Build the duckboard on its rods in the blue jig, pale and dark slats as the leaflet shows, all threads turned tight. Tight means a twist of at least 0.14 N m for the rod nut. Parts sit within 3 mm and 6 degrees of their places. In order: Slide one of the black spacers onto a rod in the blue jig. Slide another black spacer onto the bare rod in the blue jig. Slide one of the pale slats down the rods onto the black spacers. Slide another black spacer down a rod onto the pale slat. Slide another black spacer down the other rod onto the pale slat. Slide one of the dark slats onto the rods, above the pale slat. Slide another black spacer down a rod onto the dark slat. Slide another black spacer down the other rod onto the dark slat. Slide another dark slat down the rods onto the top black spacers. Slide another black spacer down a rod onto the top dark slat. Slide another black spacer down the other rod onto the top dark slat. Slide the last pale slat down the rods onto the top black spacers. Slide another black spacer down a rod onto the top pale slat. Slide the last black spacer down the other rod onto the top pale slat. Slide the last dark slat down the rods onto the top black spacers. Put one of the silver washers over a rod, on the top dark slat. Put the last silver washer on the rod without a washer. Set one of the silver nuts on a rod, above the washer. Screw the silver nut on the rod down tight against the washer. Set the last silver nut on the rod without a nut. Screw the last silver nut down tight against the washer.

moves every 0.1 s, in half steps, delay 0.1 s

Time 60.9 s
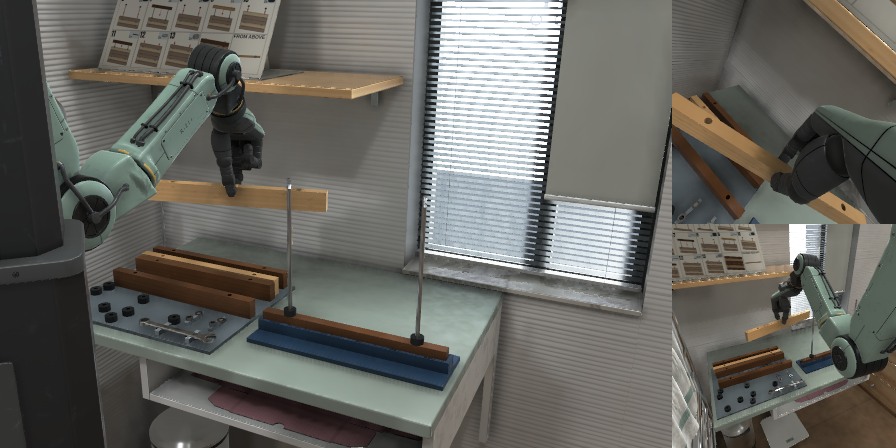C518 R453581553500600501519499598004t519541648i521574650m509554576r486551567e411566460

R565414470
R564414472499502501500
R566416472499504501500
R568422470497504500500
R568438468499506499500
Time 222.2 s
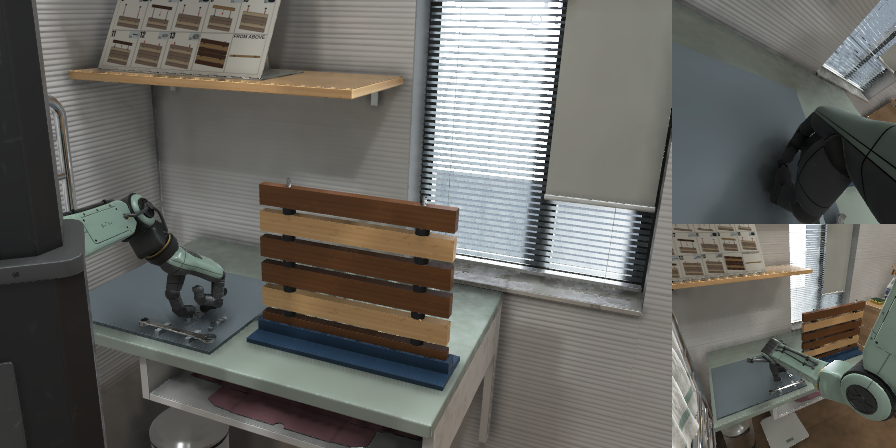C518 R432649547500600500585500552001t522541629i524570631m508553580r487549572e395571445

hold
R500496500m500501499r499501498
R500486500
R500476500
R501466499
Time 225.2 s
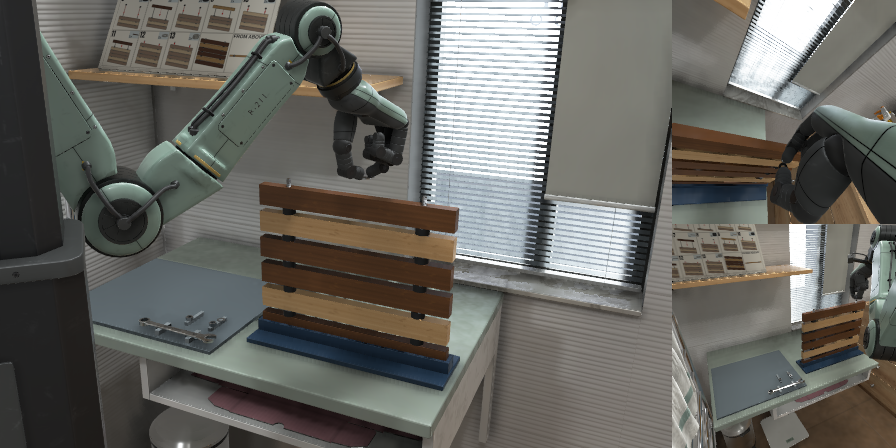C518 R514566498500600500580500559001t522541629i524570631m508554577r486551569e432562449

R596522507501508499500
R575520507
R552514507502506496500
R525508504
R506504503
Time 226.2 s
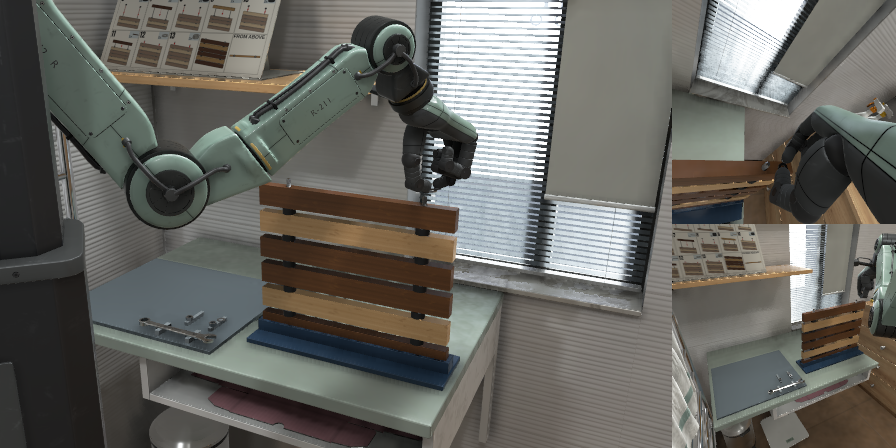C518 R538571499500600500584500554001t523541629i525569630m508554577r486551569e445555451

R489508518
R488512522
R491514517
R494514508
R497514503
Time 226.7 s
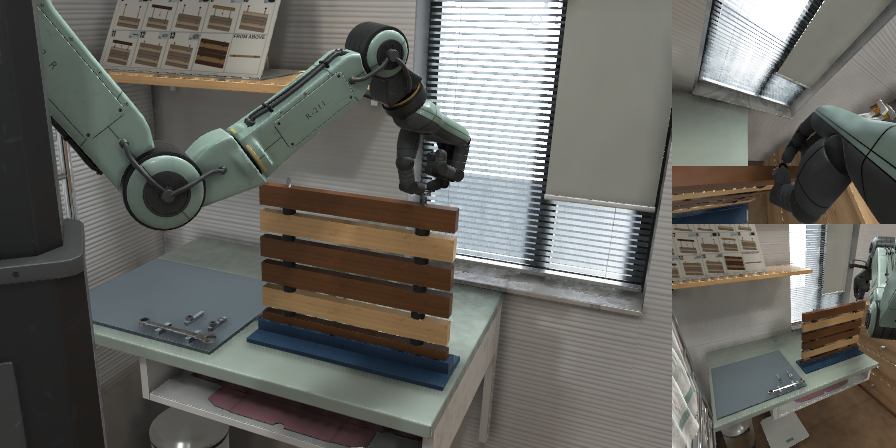C518 R536573503500600500584499554001t523541629i525569630m508554577r486551569e443556453

R500512500
R500514500
R499512501t500502499i500499499
R497508500t499500500i500499500
Rt500499500i500501500
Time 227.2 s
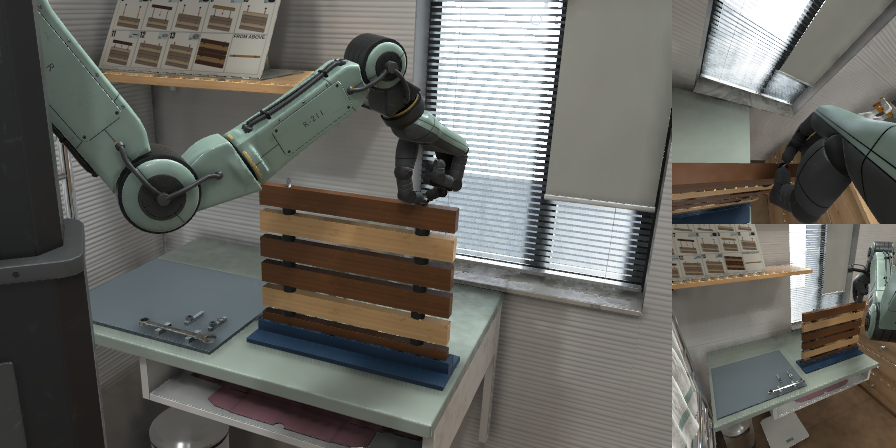C518 R536577504500600500584500554002t523541629i524569630m508554577r486551569e442557452

R500500500
Rt501498500i500502500
Rt500497500i499504500m500499503r500499503
Rt500494500i499507501m500499507r500499506
Ri499507500m500499508r501498507
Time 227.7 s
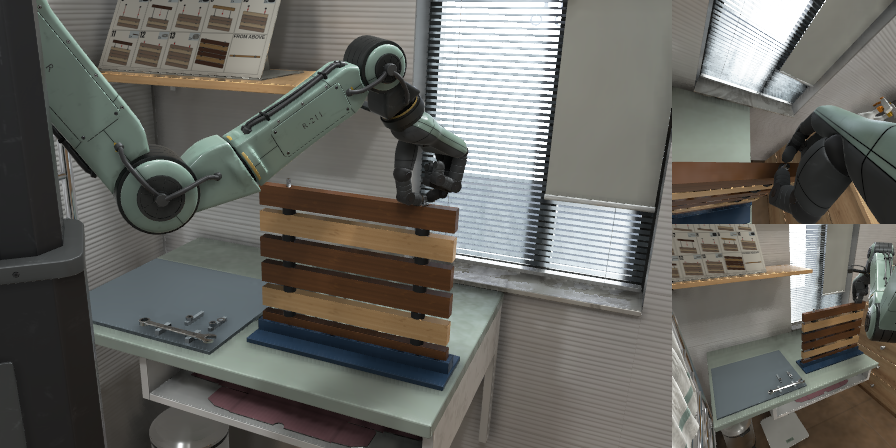C518 R536577504500600500584499554005t523538629i524573630m508553579r486550571e442557452

Ri499505500m500500507r501499506
R499496499m500500505r500499504
R497476500r500500503
R493456498t499502499i500499500m500500502r500500502
R475460493499498501500t499505499i500496500
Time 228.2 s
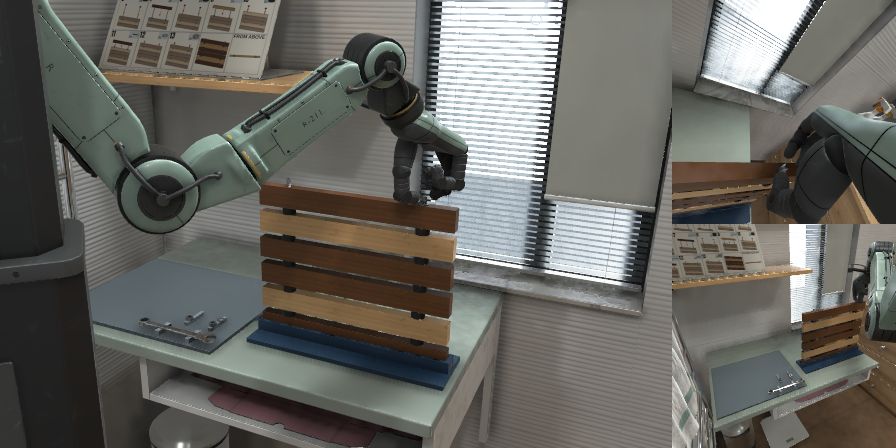C518 R536575504501600501584499554012t523534629i523579630m508552588r486548579e442557452

R451478488499496501500
R426496484500494500500t500501500i500499500
R406506480500494500500t500502499i500498499m500500497r500500497
R398514480t500499500i500498500m500500501r500500501
R399520484500498503500t500498500i500499500m500500501r500500501
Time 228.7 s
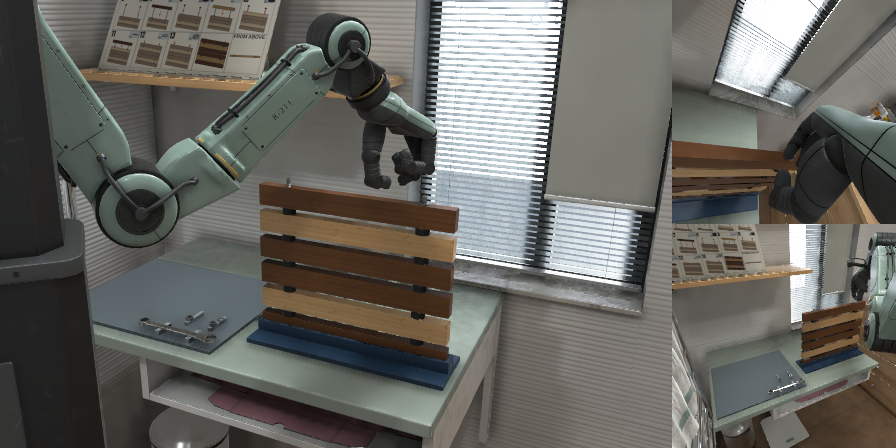C518 R517570500502600501582498557006t522539628i524575630m508552588r487548578e429564448

R401530493t501500500i500498500m500501500r500500499
R407540502499502501500t500501501i500500501m500500501r500500501
R410550512499508501500t500501500i500499500m499500500r500500499
R414558519500510503500i500500501m500500501r500500501
R420562525500512503500
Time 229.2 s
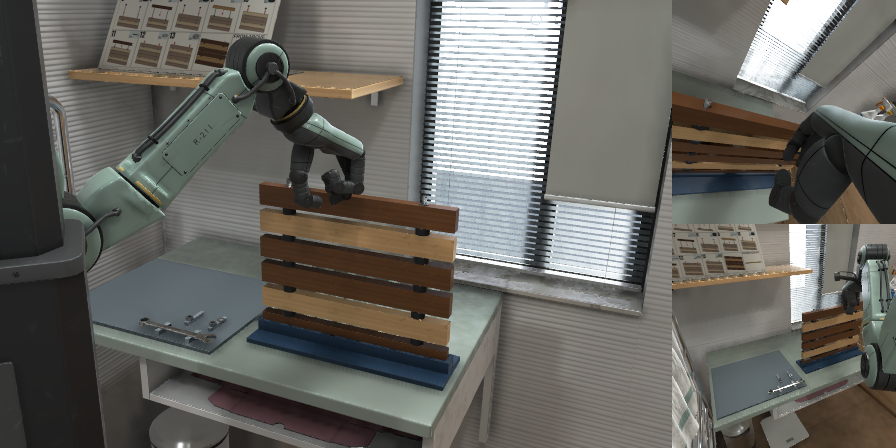C518 R491581500501600500584499554006t522538628i524574631m508552589r487548579e405571440

R425566528499514501500
R427566529500514500500i500500499
R427566529501512501500
R427566529501512501500
R424566529501514501500
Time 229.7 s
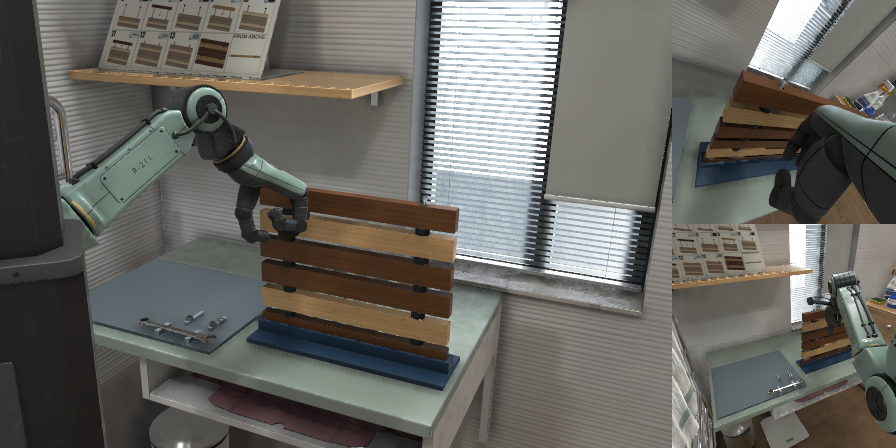C518 R470599509500600500590500543006t522538628i524574630m508552589r487548579e391572430

R427566529500514500500
R428566531500512500500
R433568537501508501500
R442572543501504501500
R458574552501498501500
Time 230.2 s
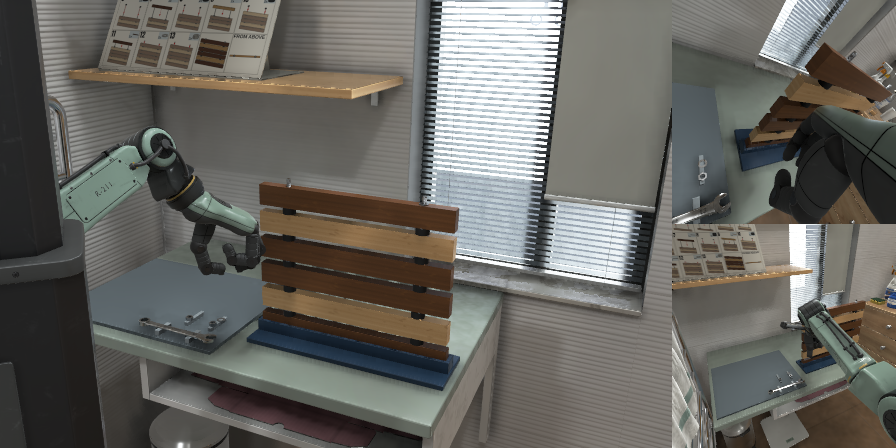C518 R451618518501600500594499533006t522538628i524574630m508552589r487548579e390572426

R473574560501490501500
R486570565501484501500
R496564564501482501500
R499548550501484501500
R501532534501488501500
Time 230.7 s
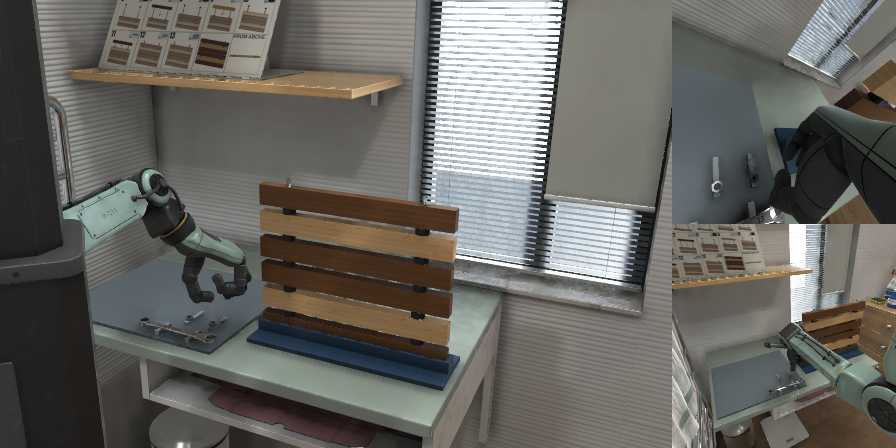C518 R445637534500600499590500543006t522538628i524574630m508553590r487548579e394572437

R502516517
hold
hold
hold
hold
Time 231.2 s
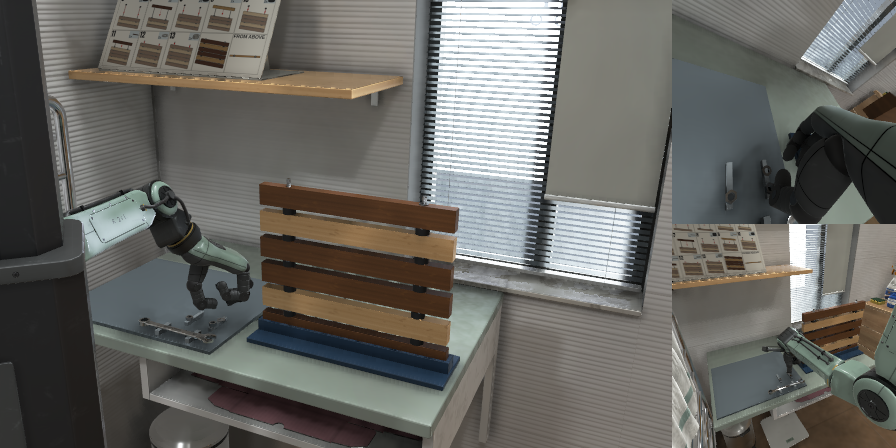C518 R446640538500600500589500546006t522538628i524574630m508552590r487548579e395572438

R498512507500504500500
R495526513500508500500
R492526512500508500500
R494522508500508500500
R498516504
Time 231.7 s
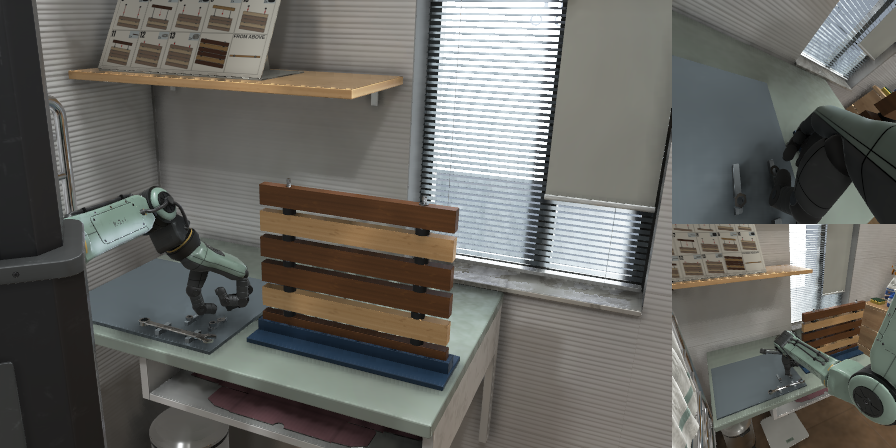C518 R445645540500600500591500542006t522538628i524574630m508553590r487548579e395572442

R499514501
R499514499
R500512500
R500508500
hold
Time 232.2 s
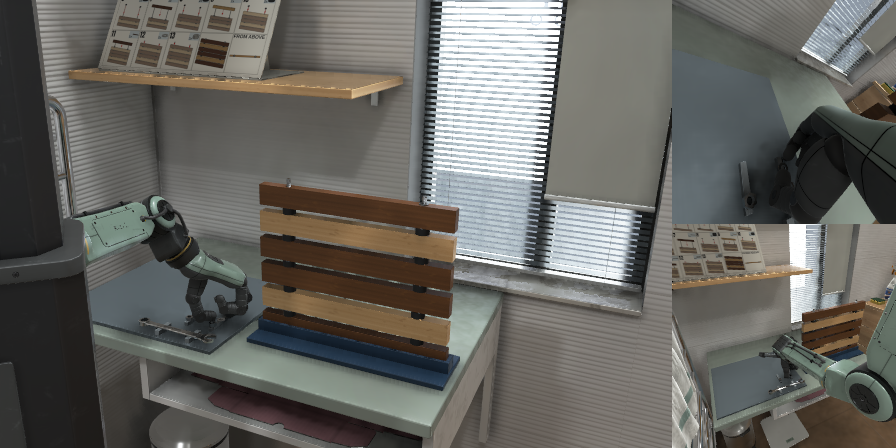C518 R444649540500600500591500541006t522538628i524574630m508552590r487548579e396572443

Ri500500501
Rt500501501i500499501
Rt500504501i500496501
hold
Rt500504500i500495501
Rt500500499i500498500
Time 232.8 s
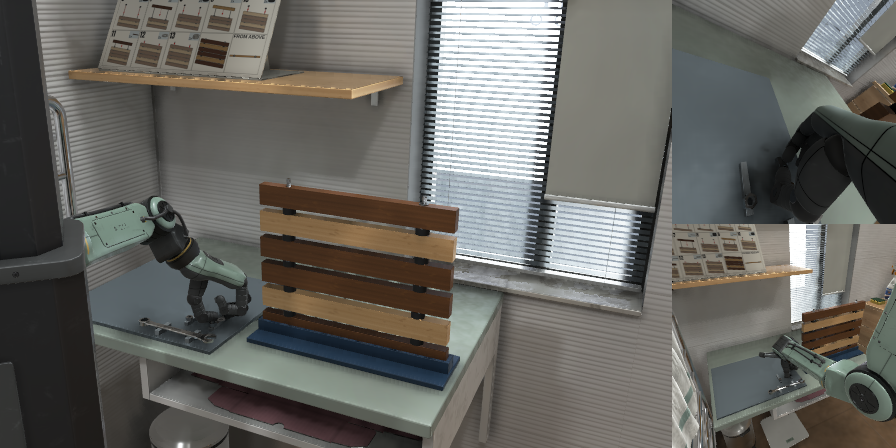C518 R444649540500600500591500541001t522541629i524571631m508552590r487548579e396572443

Rt500501498i500498499m500500499r500500499
Rt501503498i501497498m500499496r500500497
Rr500500496
Rt501505498m500500496
Ri500497499m500500496r500500497
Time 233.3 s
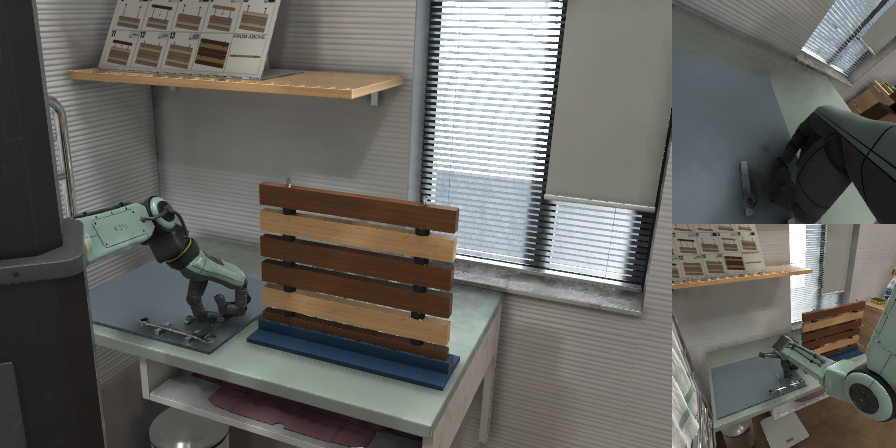C518 R444649540500600500591500541001t523540629i525570630m508552586r487548576e396572443

Rt500504498m500500496r500500497
Rm500500496r500500497
Rm500500496r500501497
hold
Rm500501498r500501498
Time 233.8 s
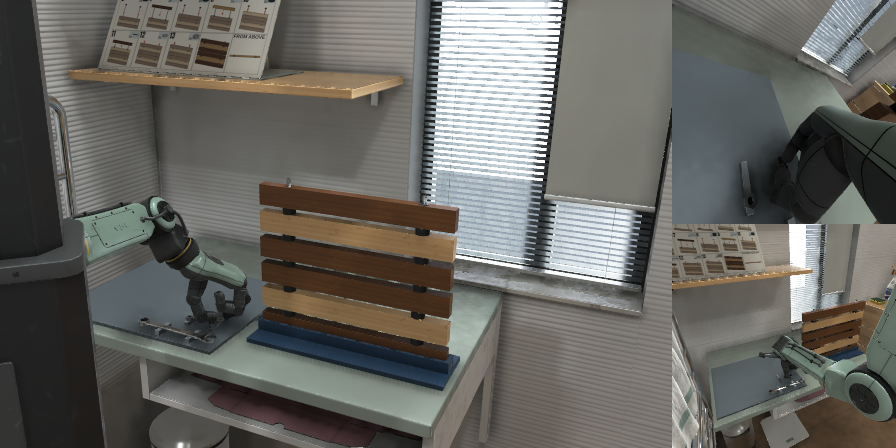C518 R444649540500600500591500541001t523541629i524570630m508552579r487549572e396572443

hold
R500494500r500501498
R500486500
R500476500t500503499
R500466497t500502499i501498499m500500501r500500501
R499442487500502500500m500500502r500500502
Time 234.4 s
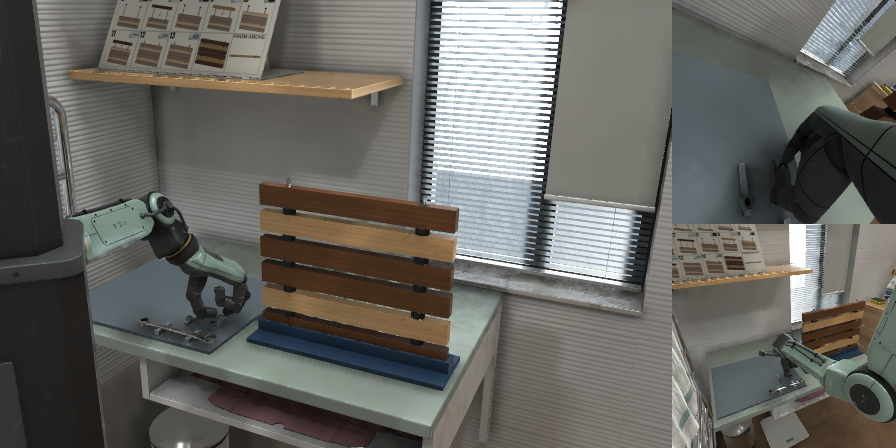C518 R444645540500600500591500541002t523541629i524570631m508553578r487550569e395572442

R498420474500504500500m500500503r500499503
R495412459500506500500i500498499
R495412445500506500500
R505410441500506500500t500503499i500497499
R519410447497506500500
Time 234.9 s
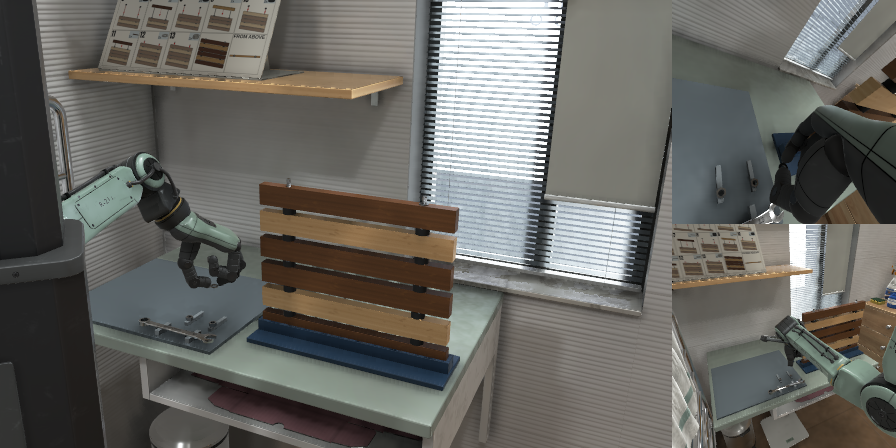C518 R444622530500600501593499537002t523541629i524570631m508553581r487549572e392572430

R536412456497504500500i501496498m500500499r500501499
R550412465499504501500t500504499m500500498
R559412470r500501498
R562414473m500500498
R562414473
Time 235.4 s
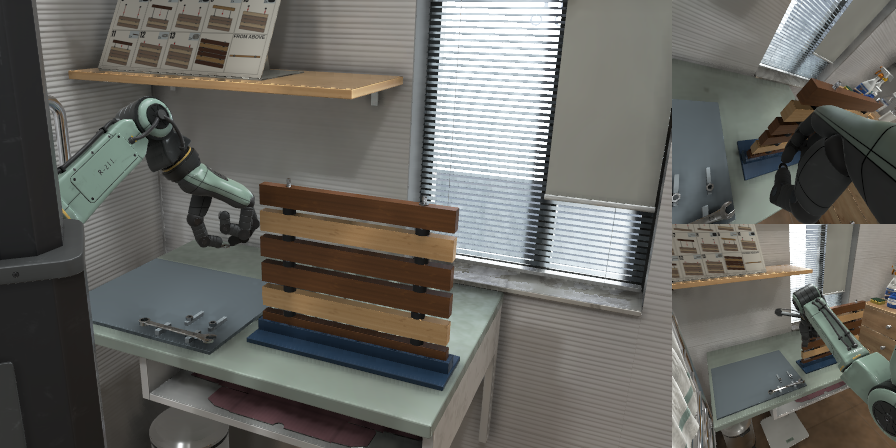C518 R455598519500600501594500533001t522541629i525570631m508553579r487551571e393572433

R563414474499502499500
R563418483
R561426498497498500500
R561442528497494500500
R554460553499492499500
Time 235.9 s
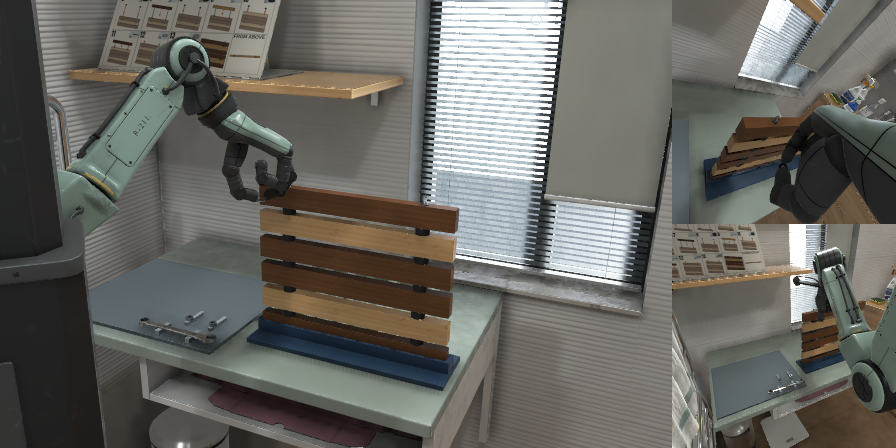C518 R472576515500600501594500534001t522541629i525570631m508553578r487551570e406570448

R542474554499494499500r500500499
R528484542499496499500
R513492523501496499500
hold
Rt500503498r500500501
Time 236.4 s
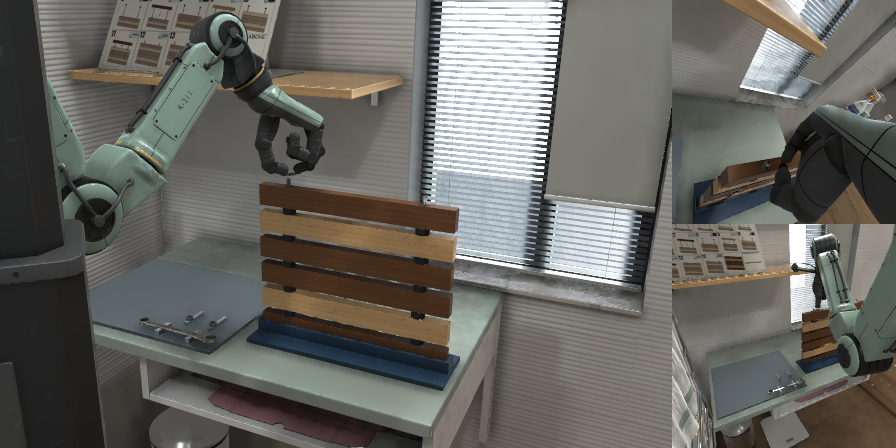C518 R481571526500600500592500539001t522541629i525570631m508553578r487551569e413567457

Ri500498499m500500502r500500502
R500500503r500499503
R497506514t500503499m500500503
R492512524i500497499
R492512521
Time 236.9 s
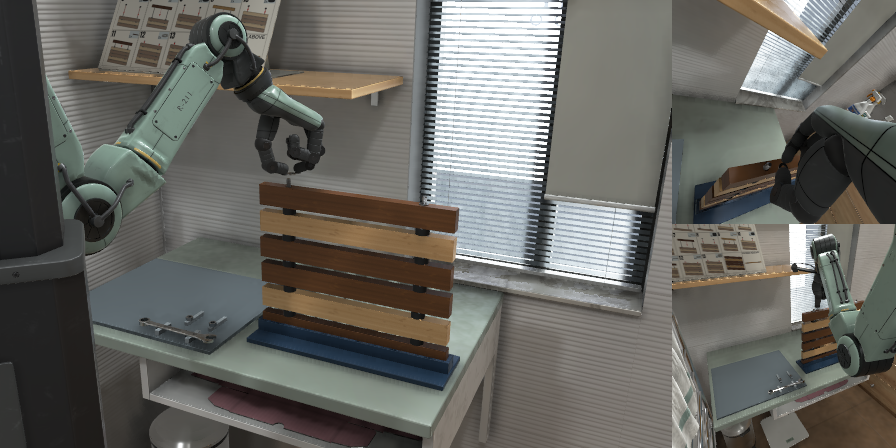C518 R480572527500600500592500539001t522541629i524570631m508553580r487550572e413567457

R495512513
R497512506
R499512501
R500512500
R500514500t500502499i500498499r500500501
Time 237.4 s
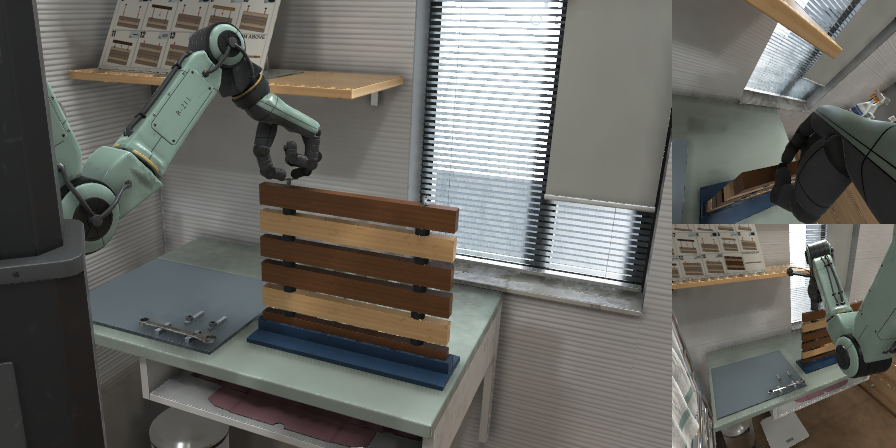C518 R479575530500600500592500539001t522541629i524569631m508553581r487550572e411567457

R500510500t500501500i500499500r500500501
R499506499t500499500i500501500r500500499
Rr500500499
Rt500498500i500502500
Rt500496500i499505500m500500503r500499503
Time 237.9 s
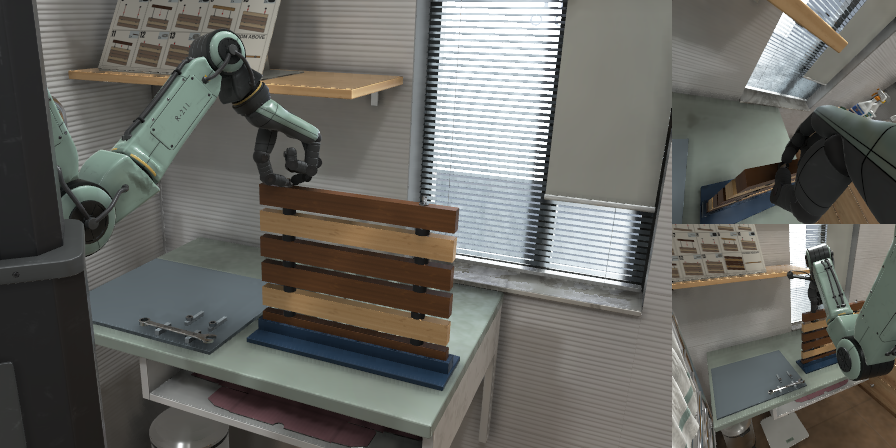C518 R479577530500600500592500539002t522541629i524570631m508553582r487550572e411568456

Rt500493500i499508500m500499505r500499505
Ri499507500m500500506r500499506
R500500500m500500505r500500504
R500492500r500500503
R497464500
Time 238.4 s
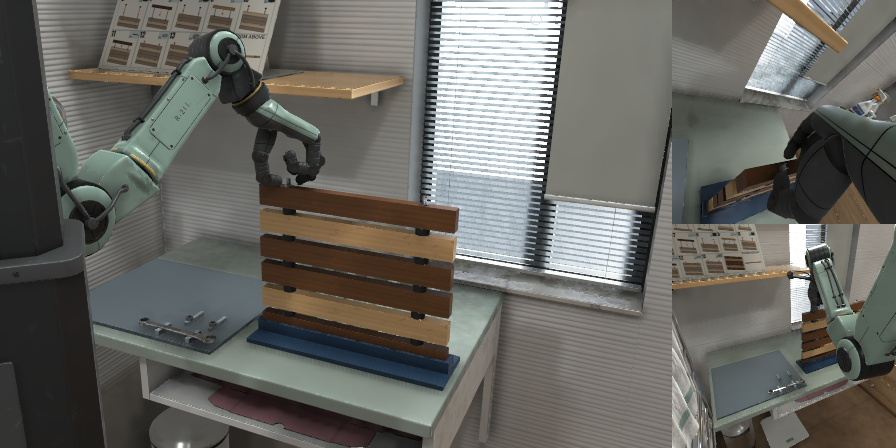C518 R479577530500600500592500539013t522534629i523579631m508553588r487548578e411568456

R487444495500496500500t500501500i500499500
R465450489500488500500
R444468481500482500500
R429486476499476501500
R423506475499470501500
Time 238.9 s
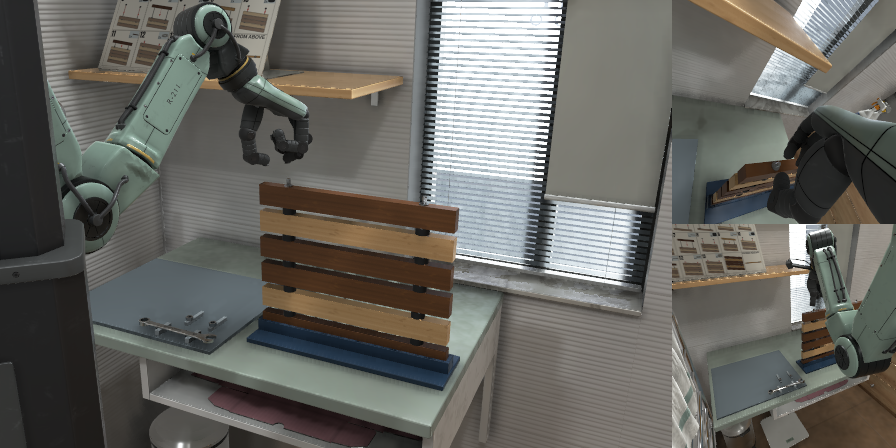C518 R472567528501600501589499546012t522534629i523578631m508553589r487548580e410567457

R427536483499466501500
R433558486499466501500
R437568487501466501500
R442572490501468501500
R448576493501476501500
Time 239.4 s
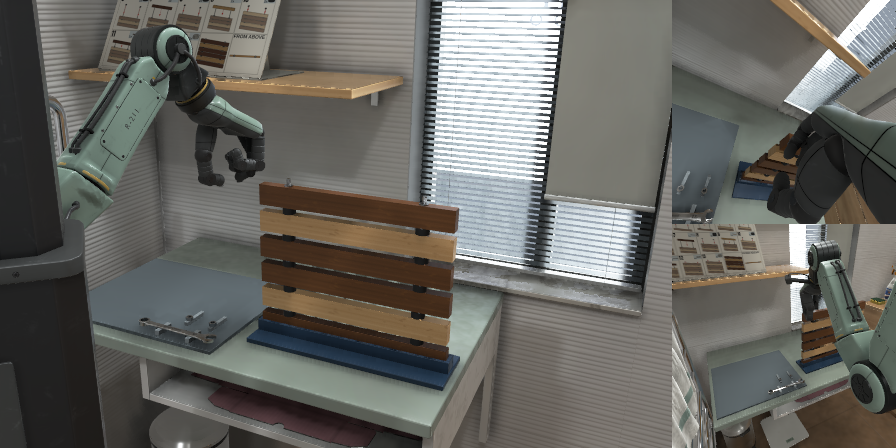C518 R451579523501600500568500573012t522534629i523578631m508553589r487548580e396572437

R455584498501484501500
R464594506
R474602510500502500500
R488604514500514500500
R498602518500522500500
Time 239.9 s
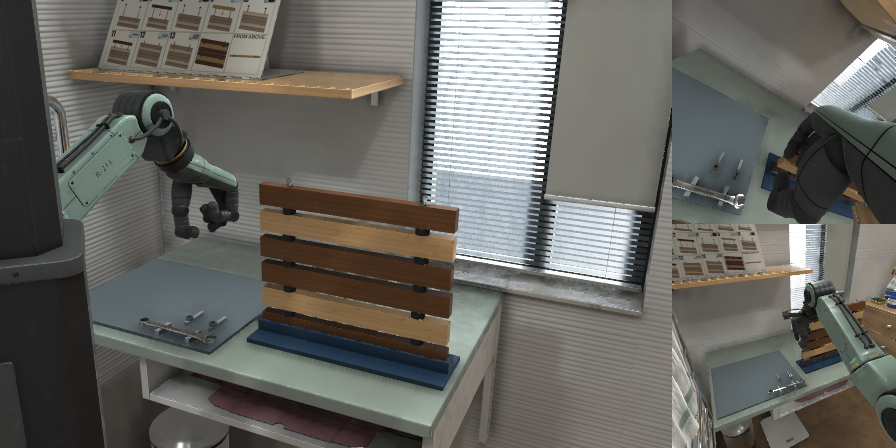C518 R441604524500600499562500578012t522534629i523578631m508553589r487548580e389572424

R505604523503528500500
R507604526503532500500
R507598523501530499500
R508586520501526499500
R506564516501520499500
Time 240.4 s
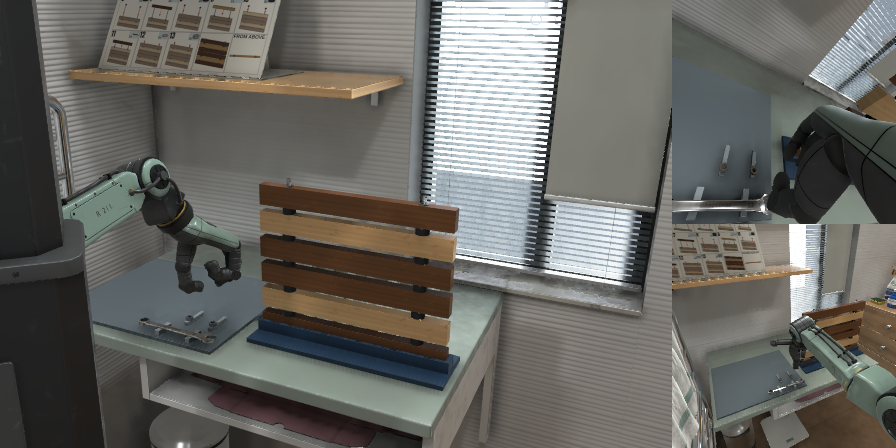C518 R442632530499600500580501560012t522534629i523578631m508553589r487548580e391572429

R504540510501514499500
R503516506
R500504500
hold
R500500500
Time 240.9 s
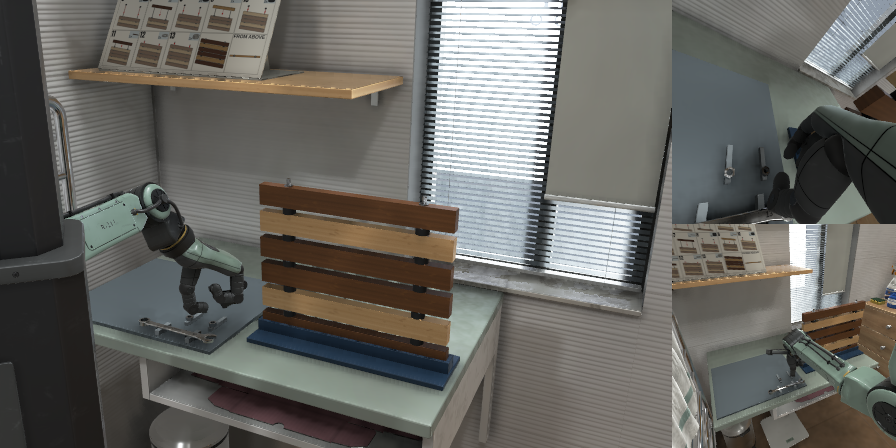C518 R443639532500600500585500553012t522534629i523578631m508553589r487548580e392572431

R500506503
R495522510500502500500
R491532514
R491528511500502500500
R497522506t500502500i500497500
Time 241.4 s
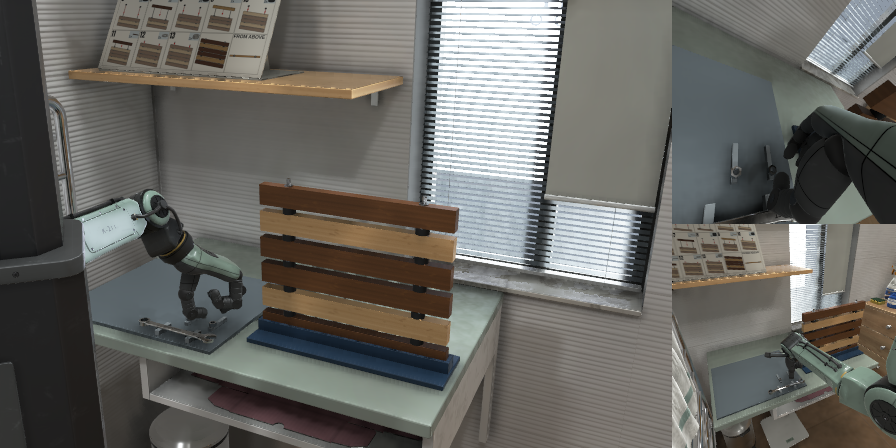C518 R442644534500600500586500552012t522534629i523578631m508553589r487548580e393572434

R500518500t500504500i501495500
R500514500i501495500
R500508500t500503500i501494500
Ri500495500
Rt500502500i500495500
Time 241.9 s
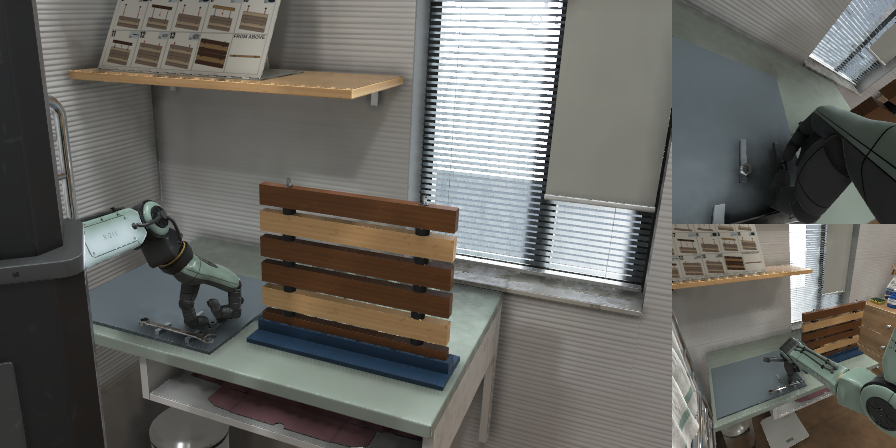C518 R442648534500600500586500551005t522538629i524572631m508553589r487548580e393572434

Rt500502500i501494500
Rt500504499i501494499
Rt500505499
Rt500502498i500498498
Rt501504497i501496497m500500496r500500497
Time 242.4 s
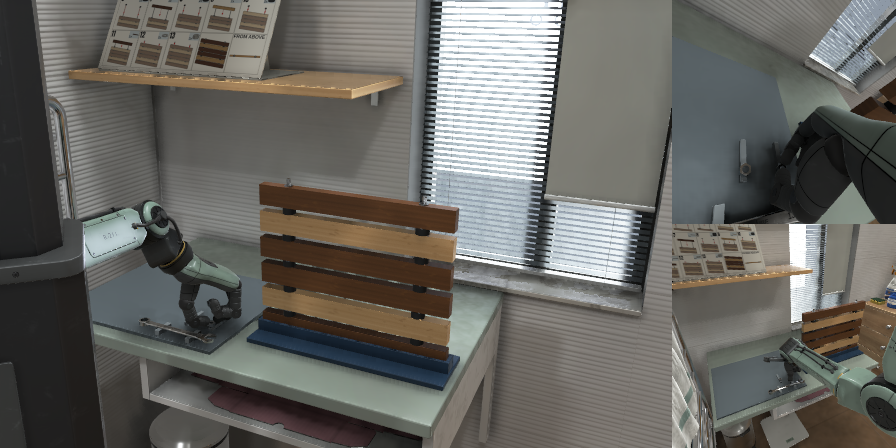C518 R442648534500600500586500551000t522540630i525567632m508553589r487548580e393572434

Rr500500496
Rt501505498i501495498m500500496
R500498500t500505498m500500496r500500497
R500492500m500500496r500500497
R500484500
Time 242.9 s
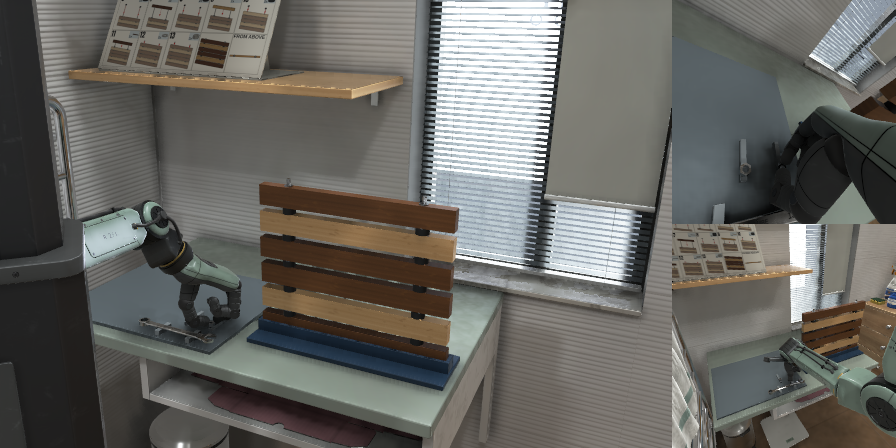C518 R442647534500600500586500551000t522540629i525566631m508553583r487549575e393572434

R500476500m500500496r500501497
R500464497
R506442489500498500500m500501497r500501497
R515424478500494500500
R526418463500488500500r500501498
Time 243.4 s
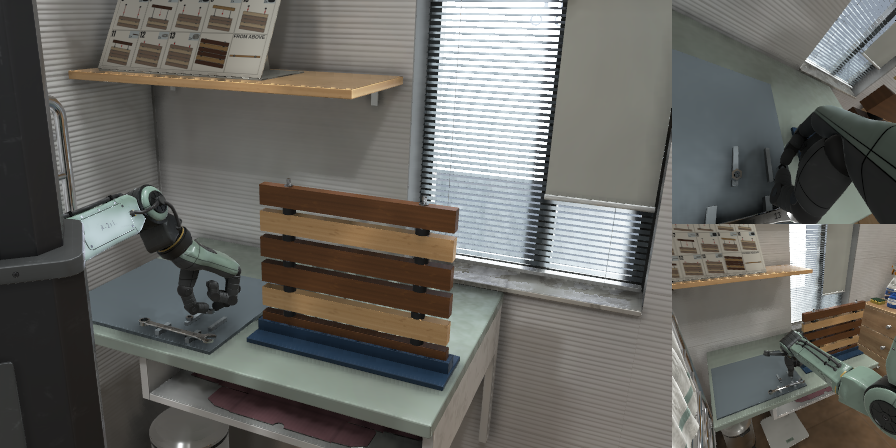C518 R442638533500600500586500552001t522540629i525566632m508553579r487550571e392572432

R535418449497484500500
R539418445497484500500
R538418446500484500500
R542418448500484500500
R549418453499484499500
